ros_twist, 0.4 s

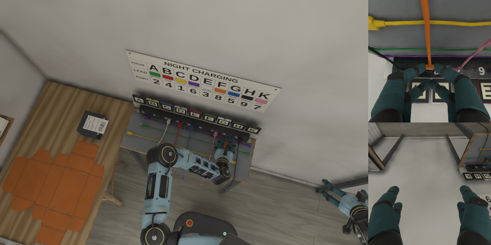R 391 -350 1229, 57 0 -82, 0 100 0, 112, tips 19 -66 131, 19 66 131, -19 66 131, -19 -66 131. L 549 59 907, 84 0 -55, 1 100 0, 10, tips 18 14 131, 19 -13 131, -19 -5 130, -19 5 130. Base. Camera 150 156 2227, 32 9 -94, 27 -96 0

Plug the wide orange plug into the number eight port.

right_twist: {linear: {x: 0.000, y: 0.000, z: 0.000}, angular: {x: 0.00, y: 0.00, z: 0.00}}
right_gripper: {position: 0.112}
right_thumb: {thumb_x: 0.000, thumb_y: 0.000, thumb_z: 0.000}
right_index: {index_x: 0.000, index_y: 0.000, index_z: 0.000}
right_middle: {middle_x: 0.000, middle_y: 0.000, middle_z: 0.000}
right_ring: {ring_x: 0.000, ring_y: 0.000, ring_z: 0.000}
left_twist: {linear: {x: 0.000, y: 0.000, z: 0.000}, angular: {x: 0.00, y: 0.00, z: 0.00}}
left_gripper: {position: 0.000}
left_thumb: {thumb_x: 0.000, thumb_y: 0.000, thumb_z: 0.000}
left_index: {index_x: 0.000, index_y: 0.000, index_z: 0.000}
left_middle: {middle_x: 0.000, middle_y: 0.000, middle_z: 0.000}
left_ring: {ring_x: 0.000, ring_y: 0.000, ring_z: 0.000}
cmd_vel: {linear: {x: 0.000, y: 0.000}, angular: {z: 0.000}}
